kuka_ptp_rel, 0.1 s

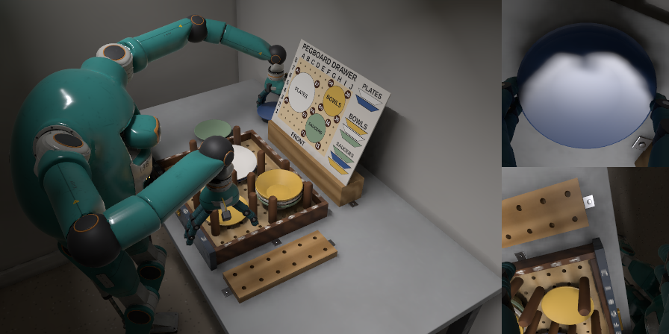R joints 74 82 -53 118 -81 94 35, 386 -289 164, -1 1 -100, -94 -33 1, 126, tips 0 -83 141, 12 82 142, -12 82 142. L joints 86 70 -98 62 -71 69 -38, 529 479 26, -2 2 -100, 73 -69 -2, 126, tips 0 76 145, 12 -73 146, -12 -73 146. Torso joints 481. Base. Camera 486 -1063 974, -3 78 -62, 100 2 -2

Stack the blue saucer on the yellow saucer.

L: PTP_REL {A1 0.91, A2 0.77, A3 0.16, A4 0.91, A5 -0.16, A6 0.92, A7 0.41}
L: GRIP(117.5)
